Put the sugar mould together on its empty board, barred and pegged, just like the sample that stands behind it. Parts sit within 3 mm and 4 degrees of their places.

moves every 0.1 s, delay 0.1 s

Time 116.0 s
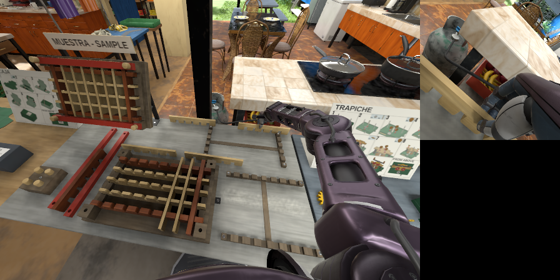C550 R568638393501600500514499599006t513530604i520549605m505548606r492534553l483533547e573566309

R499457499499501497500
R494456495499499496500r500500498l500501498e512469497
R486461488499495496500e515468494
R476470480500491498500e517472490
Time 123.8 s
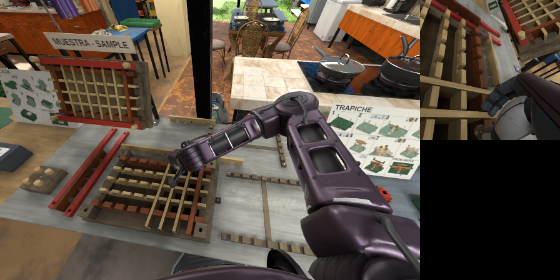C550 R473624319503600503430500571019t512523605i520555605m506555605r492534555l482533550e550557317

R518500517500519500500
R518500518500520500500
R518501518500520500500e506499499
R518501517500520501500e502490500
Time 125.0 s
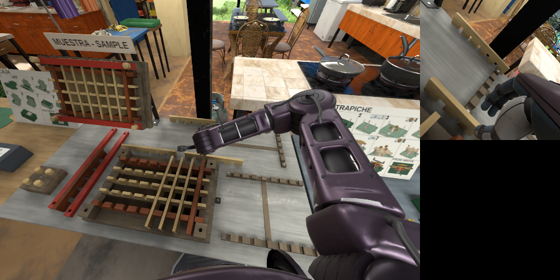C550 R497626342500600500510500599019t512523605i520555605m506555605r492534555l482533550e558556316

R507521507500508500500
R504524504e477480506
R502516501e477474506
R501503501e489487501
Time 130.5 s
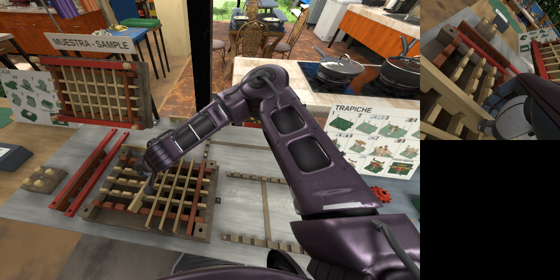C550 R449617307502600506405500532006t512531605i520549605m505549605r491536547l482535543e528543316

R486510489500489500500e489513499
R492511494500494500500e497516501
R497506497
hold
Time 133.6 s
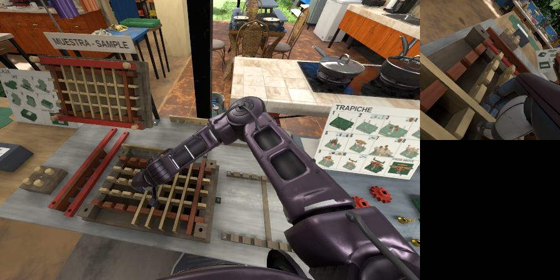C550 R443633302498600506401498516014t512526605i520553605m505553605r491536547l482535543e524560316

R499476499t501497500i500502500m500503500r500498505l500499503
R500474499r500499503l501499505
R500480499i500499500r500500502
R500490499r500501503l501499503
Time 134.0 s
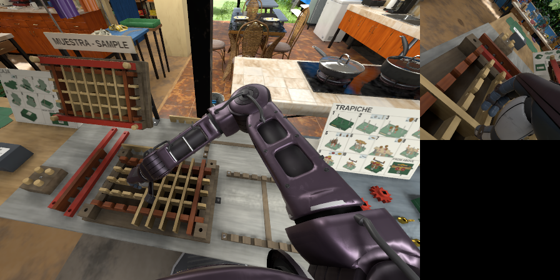C550 R443625303498600506401497516020t512523605i520555605m505556605r491534551l482533547e524553316

Rl500499502
Rr500501503l500500501
Rr500500502l500500501
hold
B501506500
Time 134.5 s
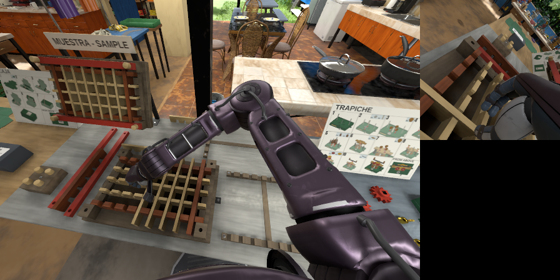C550 R443623302498600506401497516019t512523605i520555605m505556605r492534555l482533550e524551316

B504516500
R497500499 B508528500
B511539500
B513548500
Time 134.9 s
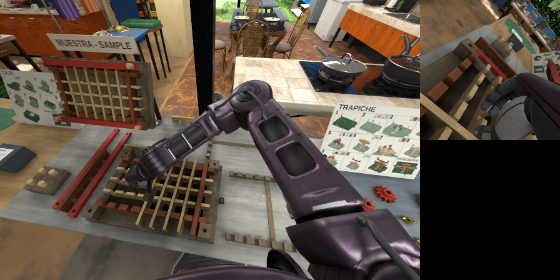C550 R442623302498600506401497516019t512523605i520555605m505556605r492534555l482533550e522551316

B515555500
B516561500
B517563500
B517563500
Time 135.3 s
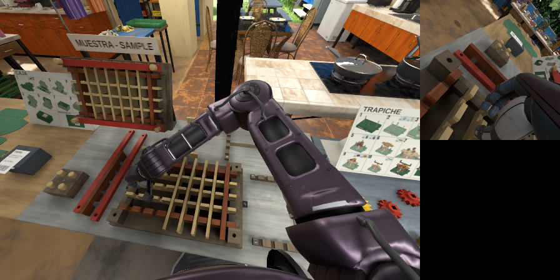C550 R443623302498600506401497516019t512523605i520555605m505556605r492534555l482533550e520551317

B517563500
B516558500
B514552500
B512545500
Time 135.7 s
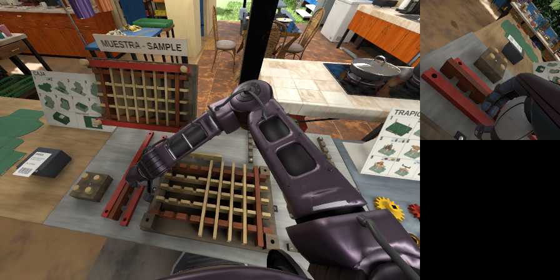C550 R443623302499600506401498516019t512523605i520555605m505556605r492534555l482533550e522551316

B509535500
B507524500
B503513500
hold
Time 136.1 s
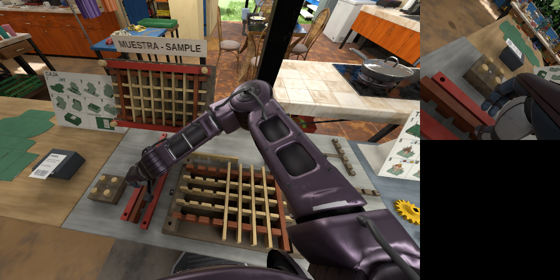C550 R444623302499600506401498516019t512523605i520555605m505556605r492534555l482533550e525551316

hold
hold
hold
hold
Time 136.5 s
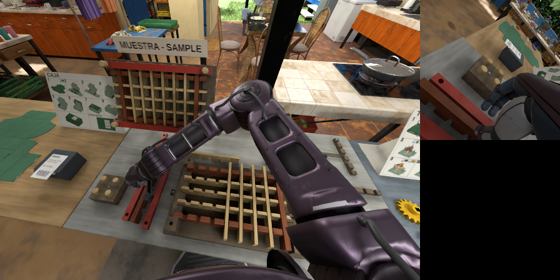C550 R443623302498600506401497516019t512523605i520555605m505556605r492534555l482533550e524551316

hold
hold
R500500501t500499500i500502500m500501500
R498501512498500500500t500497500i500503500m500503500
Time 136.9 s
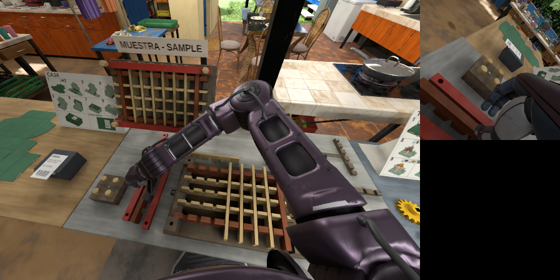C550 R443623302498600506401497516019t512523605i520555605m505556605r492534555l482533550e524551316

R495504523497500499500e500498500
R494511530496499499500
R494519529496499499500e500521500
R496523520
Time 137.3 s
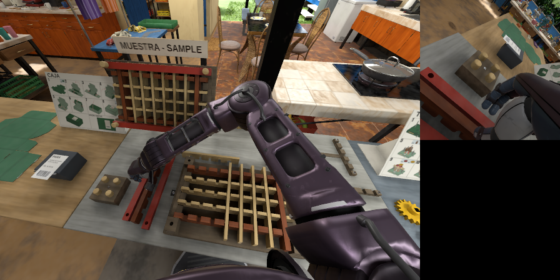C550 R442626310500600502401499515025t512521605i520558605m505558605r492534555l482533550e523551316

R499523509
R500515502
hold
hold
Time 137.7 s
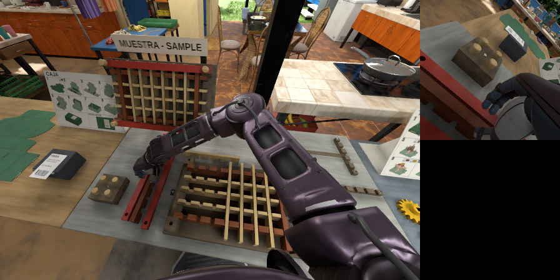C550 R441633316500600500401500515025t512520605i520558605m505559605r492534555l482533550e523558316

hold
R499508500
R499515500
R499515500e500519497
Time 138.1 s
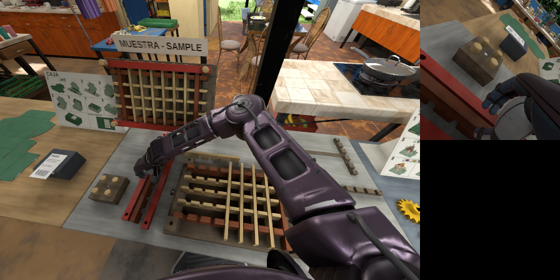C550 R441635316500600500401500515025t512520605i520558605m505559605r492534555l482533550e523560316

R500511500e503516498
R500506499500500500500e502509499
Re500503500
hold
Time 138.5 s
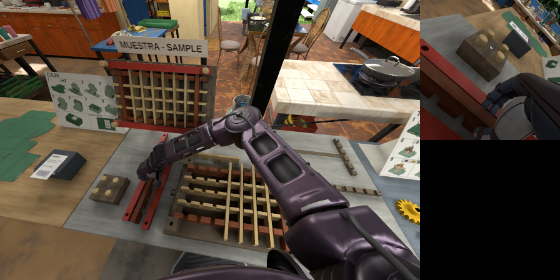C550 R441640316500600500401500515025t512520605i520558605m505559605r492534555l482533550e523566315

hold
R500500499
Rt500506500i500496500m500495500
hold
Rt500506500i500496500m500495500
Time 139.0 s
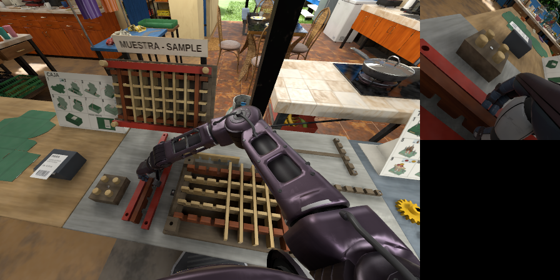C550 R441640316500600500401500515019t512524605i520555605m505555605r492534555l482533550e523566315

Rt500505500i500496500m500495500
Rt500505500i500496500m500495500
Rt501500500i500495500m500499500
Rt501506498i500498499m500497498
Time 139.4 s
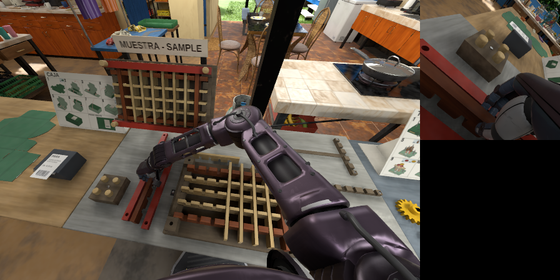C550 R441640316500600500401500515013t512526605i520552606m505552606r492534555l482533550e523566315

Rt501512496i499497498m500495497r500500498l500500498
Rt502517494i499495498m500493497l501500498
Rr500500498
R500493499t501515495i499493498r500500498l501501498
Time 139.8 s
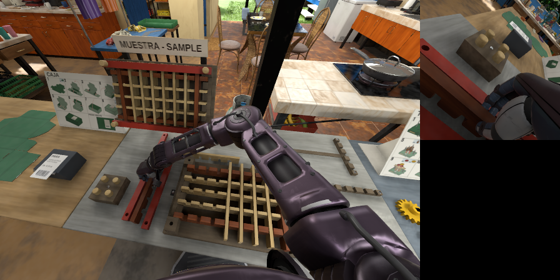C550 R441640316500600500401500515012t513528604i520552605m506552605r492534554l482533548e523566315

R500481499499500500500m499492497r500500498l501500498
R500468500497500500500r500500498
R499459500496500500500r500500498l500500498
R506458498496500500500
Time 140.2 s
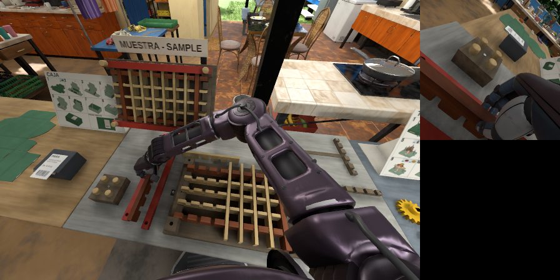C550 R441629316500600497401500515011t513528604i520552605m505552605r492534551l483533546e525558316

R517461496497500501500r500500498l500500498
R531470493498500501500
R544483491r500500498l500501498e543482502
R552493489
